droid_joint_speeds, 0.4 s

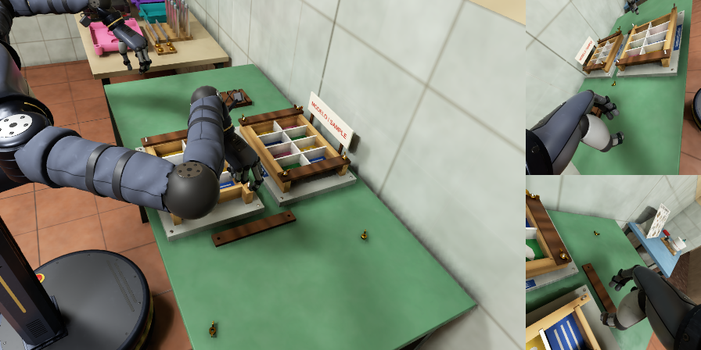R joints 97 58 -99 117 62 -108 125, 486 -335 137, 0 0 -100, 33 -94 0, 50, tips 15 14 125, 24 79 126, 6 80 125, -10 40 66, -21 39 59. L joints 82 78 -76 117 102 -61 -18, 460 270 172, 0 0 -100, -57 82 0, 30, tips 15 -24 124, 24 -70 125, 6 -69 125, -10 -40 66, -22 -39 60. Torso joints 657. Base. Camera 68 -884 801, 48 55 -68, 80 -60 9

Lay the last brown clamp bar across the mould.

[0.07, -0.01, -0.25, -0.31, 0.19, -0.01, 0.45, 0.48, 0.000, 0.000, 0.000, 0.000, 0.000, 0.000, 0.000, 0.000, 0.000, 0.000, 0.000, 0.000, 0.000, 0.000, 0.000, 0.02, 0.00, 0.02, -0.01, 0.02, -0.03, 0.00, 0.69, 0.000, 0.000, 0.000, 0.000, 0.000, 0.000, 0.000, 0.000, 0.000, 0.000, 0.000, 0.000, 0.000, 0.000, 0.000, -0.013, 0.000, 0.000, 0.000]
